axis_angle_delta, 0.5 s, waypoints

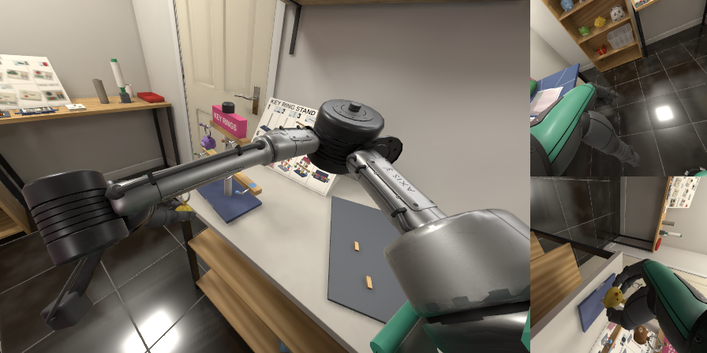R 487 -58 929, 27 -72 -63, 85 49 -20, 33, tips 15 22 124, 24 71 126, 6 68 124, -10 42 58, -22 41 52. L 252 463 1117, 11 -17 -98, -82 -57 1, 96, tips 15 12 123, 21 -106 124, 4 -106 125, -13 -107 122, -28 -104 102. Base. Head -31 23. Camera 184 -47 1220, 68 -48 -56, -50 -86 12

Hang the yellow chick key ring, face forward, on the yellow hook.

right position: 8.0 -8.7 -3.0; rotation: -0.50 -0.65 -0.56 26.0; gripper: 1.8; thumb: 0.1 0.5 0.0; index: -0.1 -0.5 -0.1; middle: 0.0 -0.1 0.0; ring: 0.0 0.0 0.0; little: 0.1 -0.1 0.1
left position: 0.0 -0.1 0.0
base: 0.0 0.0 0.0
